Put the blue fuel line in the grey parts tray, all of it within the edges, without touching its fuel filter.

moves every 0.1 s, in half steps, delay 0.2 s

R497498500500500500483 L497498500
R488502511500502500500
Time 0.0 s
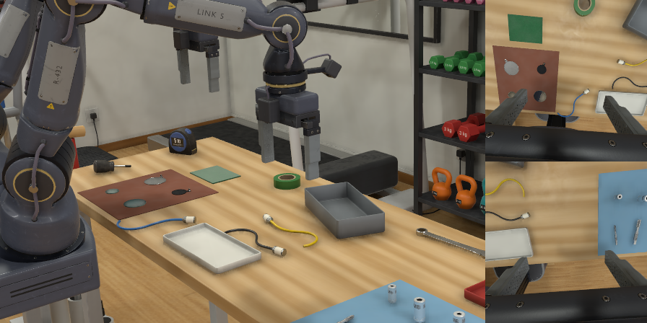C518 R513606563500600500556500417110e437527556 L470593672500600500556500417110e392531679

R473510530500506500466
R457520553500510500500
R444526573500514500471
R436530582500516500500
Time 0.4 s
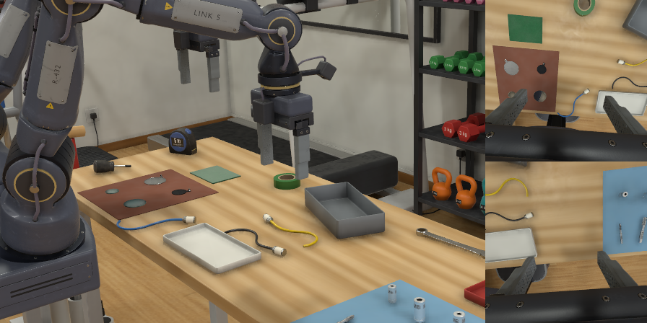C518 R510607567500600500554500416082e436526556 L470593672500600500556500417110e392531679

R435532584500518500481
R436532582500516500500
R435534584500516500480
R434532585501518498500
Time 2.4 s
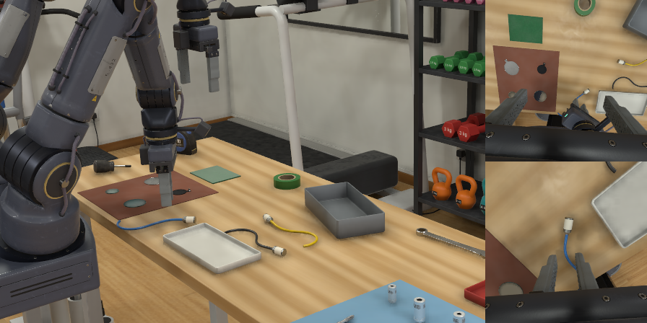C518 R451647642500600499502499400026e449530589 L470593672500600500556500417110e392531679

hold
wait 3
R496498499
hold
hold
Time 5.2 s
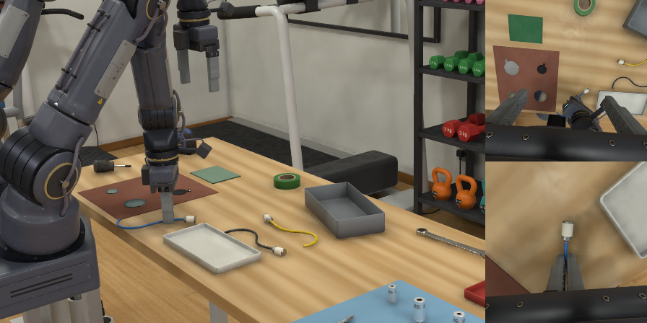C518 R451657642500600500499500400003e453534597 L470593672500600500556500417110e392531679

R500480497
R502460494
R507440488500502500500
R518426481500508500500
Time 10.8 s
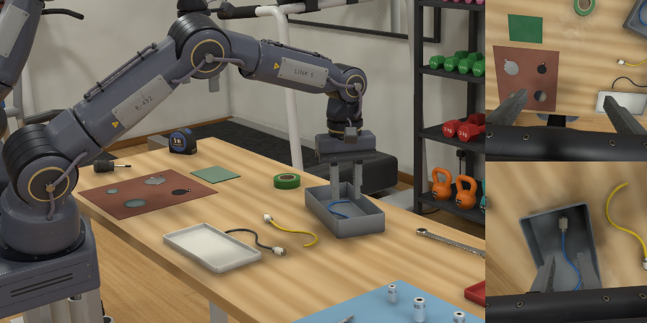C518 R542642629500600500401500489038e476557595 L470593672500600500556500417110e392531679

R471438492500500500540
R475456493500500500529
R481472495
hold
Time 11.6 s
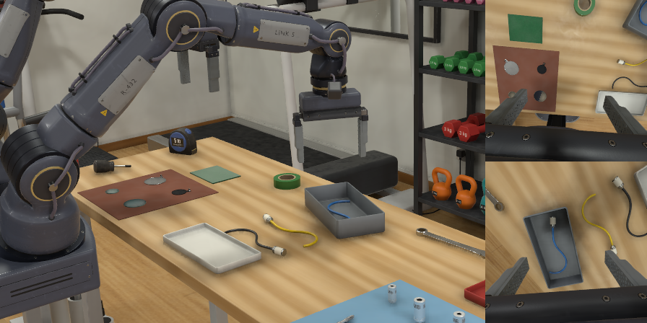C518 R535622626500600500401500488110e468545590 L470593672500600500556500417110e392531679

hold
hold
hold
R497496500
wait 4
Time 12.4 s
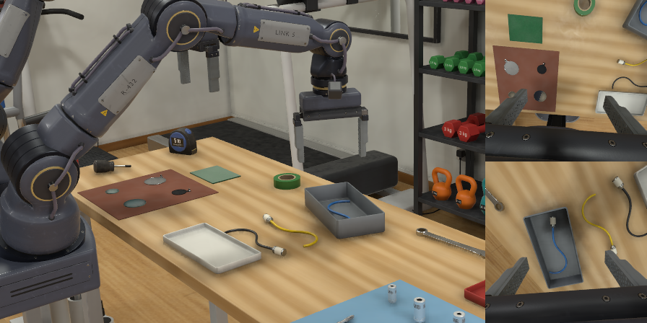C518 R535622626500600500401500488110e468545590 L470593672500600500556500417110e392531679

hold
hold
hold
hold
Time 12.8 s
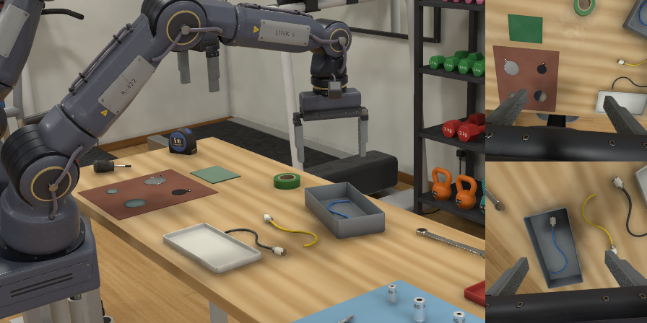C518 R535622626500600500401500488110e468545590 L470593672500600500556500417110e392531679

done
